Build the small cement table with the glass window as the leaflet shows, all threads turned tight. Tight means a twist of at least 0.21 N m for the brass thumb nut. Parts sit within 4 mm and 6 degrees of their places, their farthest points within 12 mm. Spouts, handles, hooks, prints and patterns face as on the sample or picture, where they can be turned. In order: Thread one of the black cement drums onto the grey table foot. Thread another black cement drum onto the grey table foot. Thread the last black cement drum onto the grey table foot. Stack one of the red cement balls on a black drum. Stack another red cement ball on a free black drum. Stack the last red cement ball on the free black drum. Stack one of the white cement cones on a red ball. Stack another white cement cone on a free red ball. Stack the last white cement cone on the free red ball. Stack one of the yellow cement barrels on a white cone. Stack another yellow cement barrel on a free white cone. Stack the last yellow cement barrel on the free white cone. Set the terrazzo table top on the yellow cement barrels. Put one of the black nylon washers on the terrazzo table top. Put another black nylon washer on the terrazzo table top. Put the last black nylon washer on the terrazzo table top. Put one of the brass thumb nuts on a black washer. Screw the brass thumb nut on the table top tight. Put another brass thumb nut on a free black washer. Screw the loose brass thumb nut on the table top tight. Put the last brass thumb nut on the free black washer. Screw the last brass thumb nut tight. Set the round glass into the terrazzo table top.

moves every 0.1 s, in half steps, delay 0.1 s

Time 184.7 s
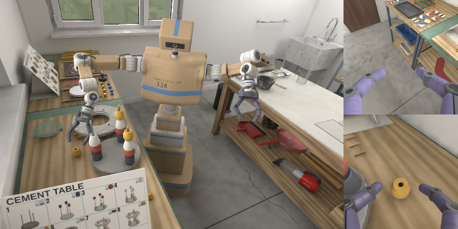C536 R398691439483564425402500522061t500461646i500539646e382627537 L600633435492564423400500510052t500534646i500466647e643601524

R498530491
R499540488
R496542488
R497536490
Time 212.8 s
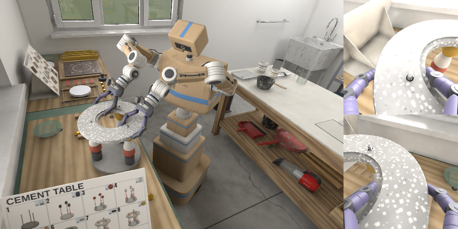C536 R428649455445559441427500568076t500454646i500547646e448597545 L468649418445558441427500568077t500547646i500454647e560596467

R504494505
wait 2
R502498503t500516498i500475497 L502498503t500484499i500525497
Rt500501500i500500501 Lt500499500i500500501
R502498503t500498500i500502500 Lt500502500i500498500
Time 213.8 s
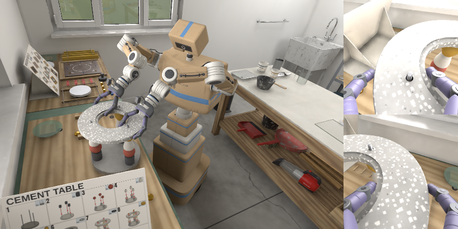C536 R428649455445558441427500568092t500446646i500555647e448597545 L468649419444558441427500568092t500555646i500446647e560596466

Lt500501500i500499499
Rt500501500 Lt500499500
Ri500499500
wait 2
R501486502 L501486502
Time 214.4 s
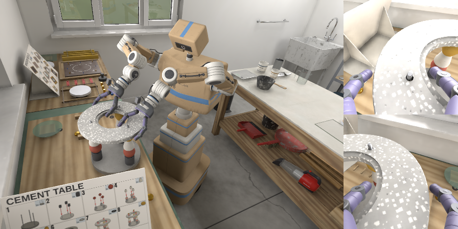C536 R428649455445559441427500568099t500442646i500557647e448597545 L468649419445558441427500568098t500558646i500443646e560596466

R502474503 L501474502
R505460506 L504460505
R507450510 L509450508
R514440515 L515440516
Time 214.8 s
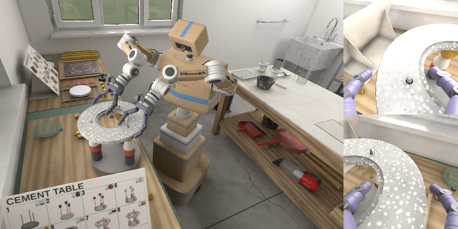C536 R429642456445558441427500568098t500442646i500557647e450594547 L468643419444558441427500568098t500558646i500443646e561593468

R521442522e524466515 L521440522
R518456521e521470514 L520456520
R515470516e517480510 L515472516
Re511492502 L506486508
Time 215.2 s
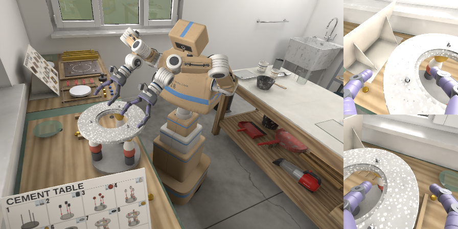C536 R432634459445558440427500568098t500442646i500557647e453588550 L471634423444558441427500568098t500558646i500443646e565588471

L502494503
hold
hold
R495496514 L513496500
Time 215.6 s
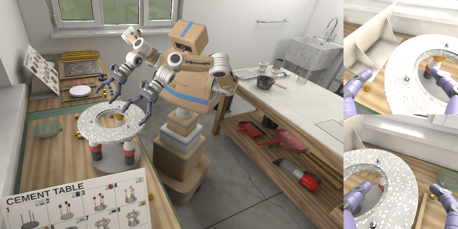C536 R432633459445559441427500568098t500442646i500557647e454587551 L472633423445558441427500568098t500558646i500443646e565588471

R487496522 L528498497500498500500
R473496540500502500500e475488531 L550498490
R457498557500504500500e466484545 L570498483500496500500
R446498572500504500500e451488559 L589496479500496500500
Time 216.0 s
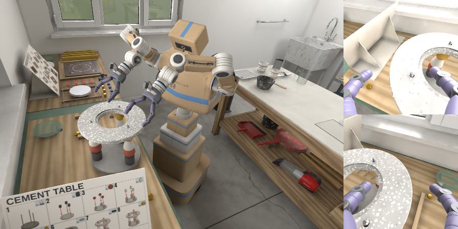C536 R428633465444558441427500569098t500442646i500557647e449584558 L479633421445558440426500567098t500558646i500443646e573586467

R438498581500504500500 L599498476500496500500
R436498582500504500500 L601498475502494499500
R435498581502506499500 L601498475502494499500
R435498583 L604498475502494499500
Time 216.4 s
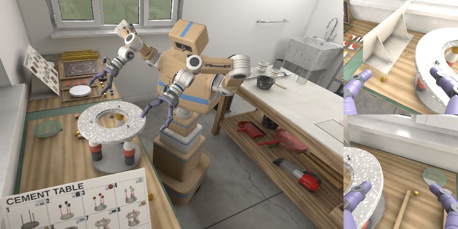C536 R415633481443558442429500571098t500442646i500557647e437584573 L499633416447558438424500565098t500558646i500443646e593586462

R435498583502506499500 L604498475e588510492
R436496582500506500500 L601498475499496498500e585518494
R438496581501506502500 L601498475500494500500e583534488
R436498582501506502500 L603498474502494499500e582542489
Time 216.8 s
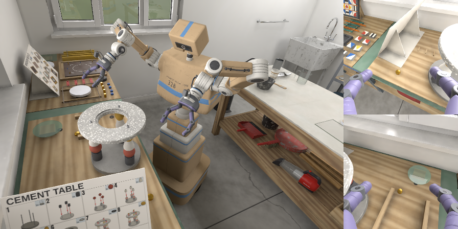C536 R401633499441558444432500573098t500442646i500557647e428588590 L521633410449558436422500562098t500558646i500443646e613590460

R438498581500506500500 L598498474500494500500e577546493
R443498575500506500500 L592498476499494498500e566548495
R452498566 L580498480499494498500
R466498548 L559498486
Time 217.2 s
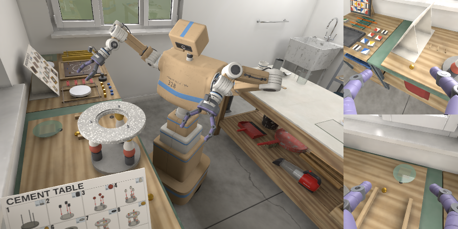C536 R387633516439558447435500576098t500442646i500557647e423595605 L543633404452558434419500559098t500558646i500443646e628600460

R478498531500502500500 L537498493
R491498514 L516498498
L504498499
hold
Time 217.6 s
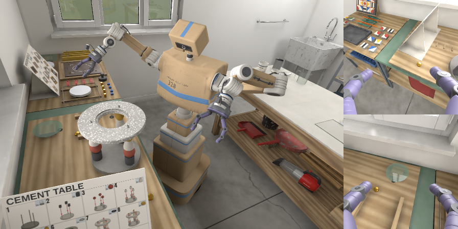C536 R384633520438559447435500576098t500442646i500557647e422598609 L548633403452558434419500559098t500558646i500443646e632602460

hold
R501496502
hold
B503501504
B510502514
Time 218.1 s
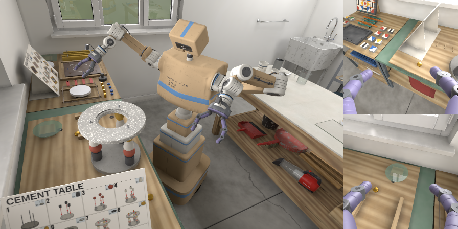C536 R384633519438558447435500576098t500442646i500557647e421598608 L548633403453558434419500558098t500558646i500443646e632602460

B520504529
B529506542
B536508551
B539508554
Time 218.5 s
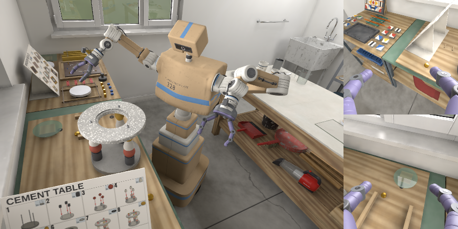C536 R385633496444559442428500570098t500442646i500557647e413598583 L559633395459558430414500550098t500558646i500443646e638602460

B537508553
B532507546
B524505534
B513503519
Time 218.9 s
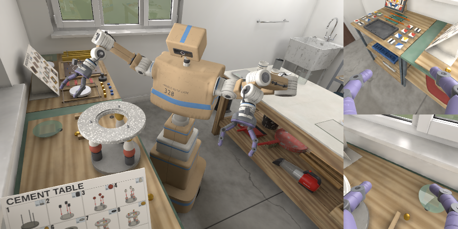C536 R391633457453559434419500558098t500442646i500557647e406598553 L579634384470558425407500537098t500558646i500443646e646602461

hold
hold
hold
hold
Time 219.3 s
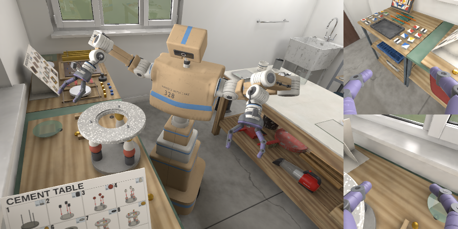C536 R392633455454558433418500557098t500442646i500557647e406598550 L581633384471558424407500536098t500558646i500443646e647602461

hold
hold
hold
hold
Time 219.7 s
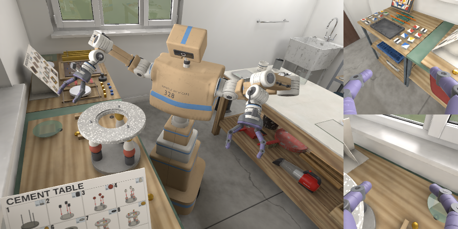C536 R392633455454559433418500557098t500442646i500557647e406598550 L580633383471558424407500536098t500558646i500443646e647602461

R501498502 L501498502
R501500502e498494497 L501500502e499496496
Re498490497 Le500490497
Re495486496 Le502486496
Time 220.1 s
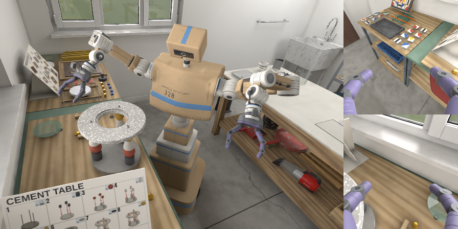C536 R392633455454558433418500557098t500442646i500557647e406596550 L580634383471558424407500536098t500558646i500443646e647601461

Re495484496 Le502484496
Re493480498 Le504480495
R500500503e492478496 Le504478495
Re492476496 Le504476495
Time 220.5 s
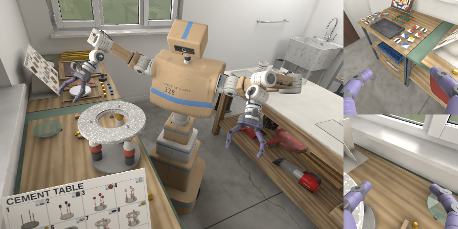C536 R392633455454558433418500557098t500442646i500557647e404593550 L580633383471558424407500536098t500558646i500443646e648597460

Re494474495 Le504476495
Re494476495 Le502476493
Re494474495 Le502476493
Re494474495 Le502476493
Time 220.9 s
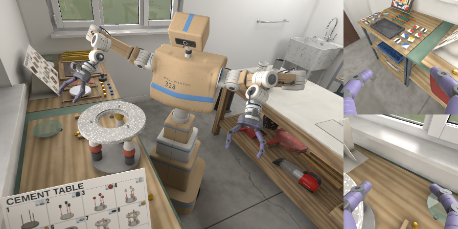C536 R392633455454559433418500557098t500442646i500557647e403587550 L580634383471558424407500536098t500558646i500443646e649592460

Re495476494 Le501476494
Re495478494 Le501476494
R501496502e495480494 Le501480494
Re496484495 L500496503e499482496
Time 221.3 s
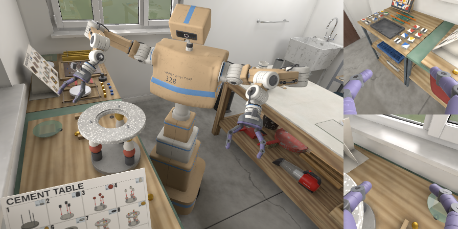C536 R392633455454558433418500557098t500442646i500557647e402582549 L580634383471558424407500536098t500558646i500443646e650587459

Re496488495 Le499486496
hold
Re499492496 L501494502e499494498
hold
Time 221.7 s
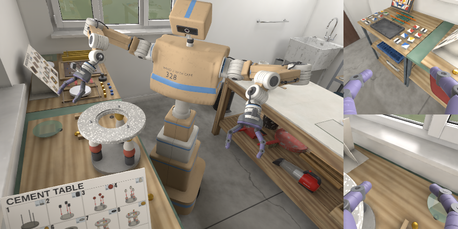C536 R392634455454559433418500557098t500442646i500557647e401580549 L580634383471558424407500536098t500558646i500443646e650585459

hold
hold
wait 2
Rt500499500i500501500
Rt500494501i500506501
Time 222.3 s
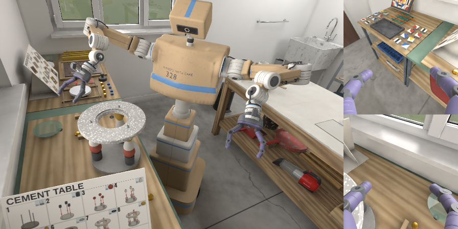C536 R392633455454559433418500557099t500442646i500557647e401580549 L580634383471558424407500536098t500558646i500443646e650585459

Rt500489501i500512500
Rt500489501i500514500
Rt500490499i500511499
Rt500494499
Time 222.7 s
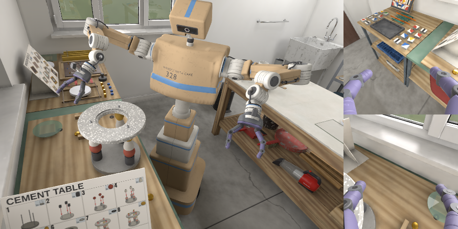C536 R392633455454558433418500557126t500429647i500572647e401580549 L580633383471558424407500536098t500558646i500443646e650585459

hold
hold
R496504508502502499500t500502500i500497500
R490516513503504498500t500513500i500487500e494516499
